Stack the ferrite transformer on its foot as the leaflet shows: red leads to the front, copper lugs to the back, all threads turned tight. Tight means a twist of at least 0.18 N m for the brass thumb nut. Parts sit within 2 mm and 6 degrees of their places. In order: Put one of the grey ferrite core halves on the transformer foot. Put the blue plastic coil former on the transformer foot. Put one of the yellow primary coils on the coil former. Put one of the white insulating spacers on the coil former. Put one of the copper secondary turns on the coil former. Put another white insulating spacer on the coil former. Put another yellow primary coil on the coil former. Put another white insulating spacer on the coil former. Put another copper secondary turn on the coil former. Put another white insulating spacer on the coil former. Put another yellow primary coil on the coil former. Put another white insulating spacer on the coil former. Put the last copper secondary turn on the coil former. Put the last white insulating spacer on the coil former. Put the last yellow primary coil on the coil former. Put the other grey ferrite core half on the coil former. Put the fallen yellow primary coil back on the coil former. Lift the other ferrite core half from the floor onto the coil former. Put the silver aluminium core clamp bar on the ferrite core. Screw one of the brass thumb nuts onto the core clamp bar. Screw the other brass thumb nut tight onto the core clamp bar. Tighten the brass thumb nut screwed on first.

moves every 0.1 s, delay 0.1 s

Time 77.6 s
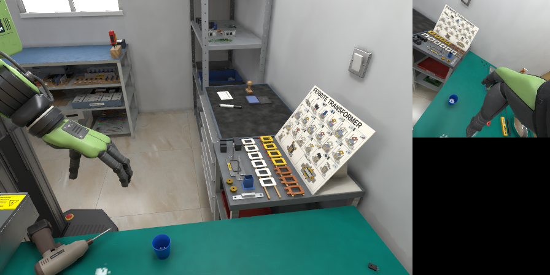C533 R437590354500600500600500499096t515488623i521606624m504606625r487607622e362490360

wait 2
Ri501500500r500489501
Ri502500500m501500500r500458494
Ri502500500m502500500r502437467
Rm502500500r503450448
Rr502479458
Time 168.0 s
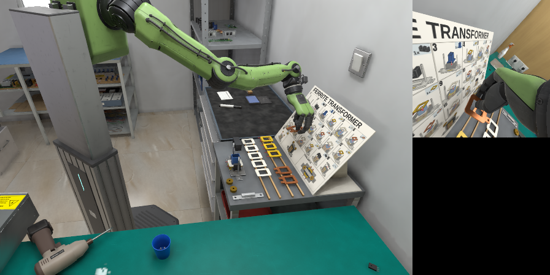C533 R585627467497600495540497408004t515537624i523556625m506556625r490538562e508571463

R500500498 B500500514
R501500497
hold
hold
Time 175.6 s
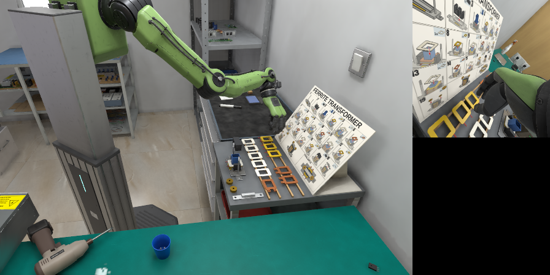C533 R566640482492599494542498409019t515529625i523564625m506563625r490540566e498582465

R500500498 B500500456
B500500443
B500500436
B500500436
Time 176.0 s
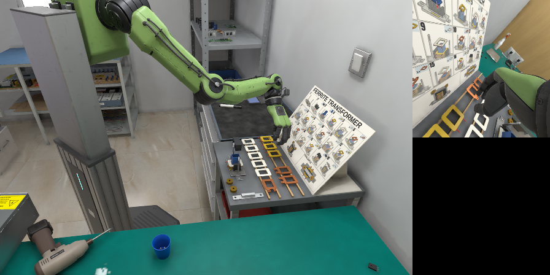C533 R564640453491599495527498404019t515529625i523564625m506563625r490540566e495582447

B500500441
B500500452
B500500467
B499500486
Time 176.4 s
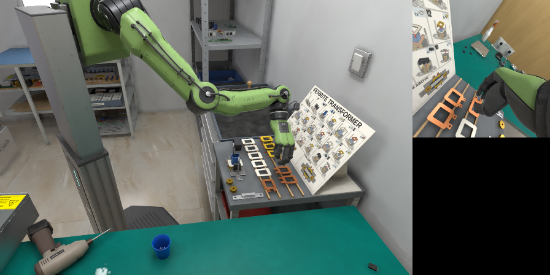C533 R559640428490599497512498401019t515529625i523564625m506563625r490540566e490582433

R500499502 B492500498
B480500502
B472500501
B476500501
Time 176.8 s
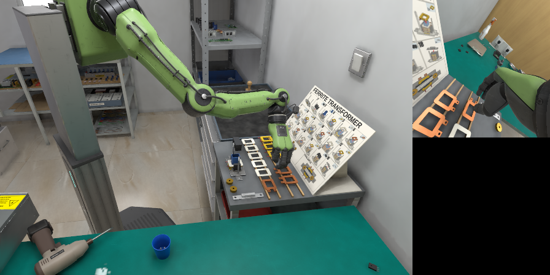C533 R554640424490599497512498401019t515529625i523564625m506563625r490540566e484582428

hold
hold
hold
hold
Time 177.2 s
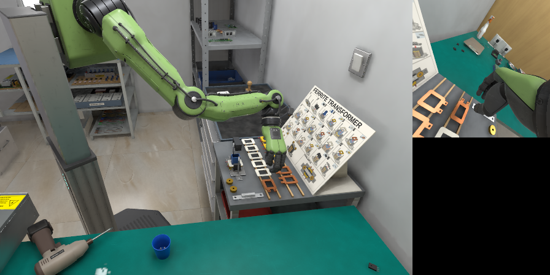C533 R552640422490599497512498401019t515529625i523564625m506563625r490540566e482582426

hold
hold
hold
hold
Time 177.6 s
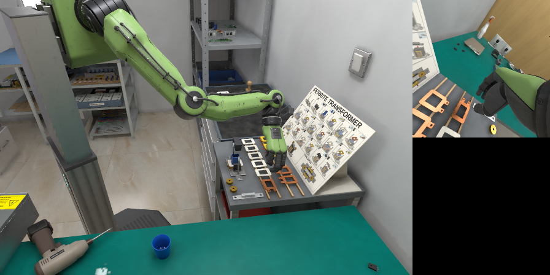C533 R551639421490599497512498401019t515529625i523564625m506563625r490540566e482582426

hold
hold
R499500499
R499505499e500506500
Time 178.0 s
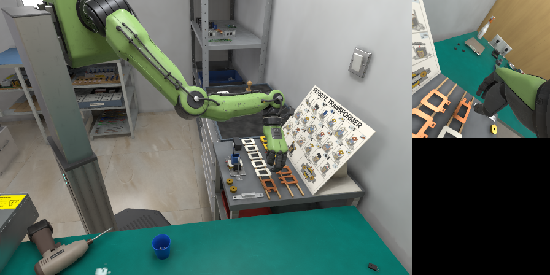C533 R552640421490599497512498401019t515529625i523564625m506563625r490540566e482582426

R500514501e500514500
R501522501e500520500
R501525501e500522501
R500524500e500523501
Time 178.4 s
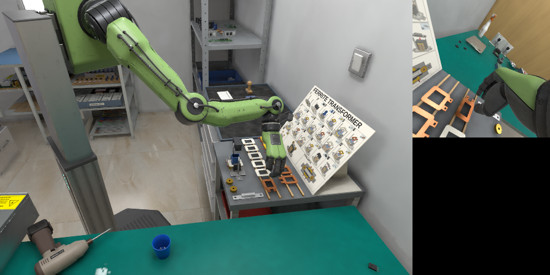C533 R552648422490599497512498401019t515529625i523564625m506563625r490540566e482590426

R499521500e500522500
R500514500e500518499
hold
hold
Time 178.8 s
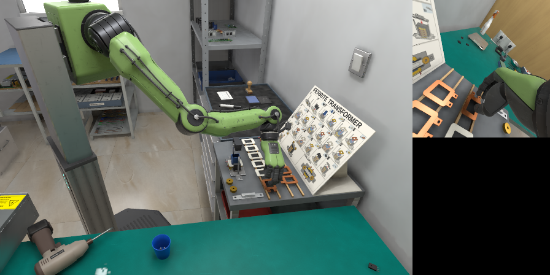C533 R552654422490599497512498401019t515529625i523564625m506563625r490540566e482597426

R499500500
hold
hold
R500500501500500499500t500496500i500504500m500505500
R500500502t500488500i500513500m500513500
